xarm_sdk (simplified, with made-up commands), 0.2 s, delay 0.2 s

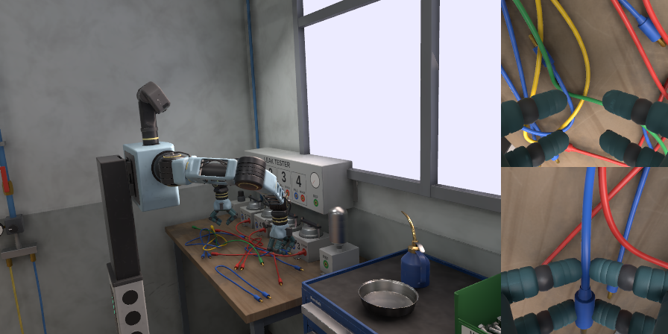R 458 -261 64, 0 1 -100, 94 34 1, 2, tips 18 -8 107, 19 10 107, -19 12 107, -19 -12 106. L 381 146 94, -1 0 -100, 88 -47 -1, 23, tips 19 20 109, 19 -20 109, -19 -20 109, -19 20 109. Base. Camera -242 -1506 674, 42 89 -17, 90 -44 -7
right.set_servo_cartesian([458.4, -261.2, 64.2, 179.6, -0.4, 109.9])
right.set_gripper_position(15)
right.move_thumb(18.4, -8.2, 107.2)
right.move_index(18.6, 10.0, 107.1)
right.move_middle(-18.6, 11.5, 106.5)
right.move_ring(-18.6, -12.1, 106.5)
left.set_servo_cartesian([380.8, 145.8, 93.8, -179.7, 0.2, 61.8])
left.set_gripper_position(178)
left.move_thumb(18.6, 19.9, 109.3)
left.move_index(18.6, -19.7, 109.1)
left.move_middle(-18.6, -19.9, 109.3)
left.move_ring(-18.6, 19.8, 109.5)
base.move(0.0, 0.0, 0.0)

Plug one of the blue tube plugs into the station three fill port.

right.set_servo_cartesian([444.2, -187.4, 132.5, 180.5, 2.0, 146.8])
right.set_gripper_position(1)
right.move_thumb(18.4, 8.3, 90.5)
right.move_index(18.6, -14.3, 80.4)
right.move_middle(-18.6, -10.5, 83.5)
right.move_ring(-18.6, 10.0, 83.5)
left.set_servo_cartesian([381.0, 146.4, 93.7, -179.7, 0.2, 61.8])
left.set_gripper_position(180)
left.move_thumb(18.6, 19.8, 109.7)
left.move_index(18.6, -19.9, 109.3)
left.move_middle(-18.6, -20.0, 109.7)
left.move_ring(-18.6, 20.1, 109.6)
base.move(-0.1, -0.1, 0.0)
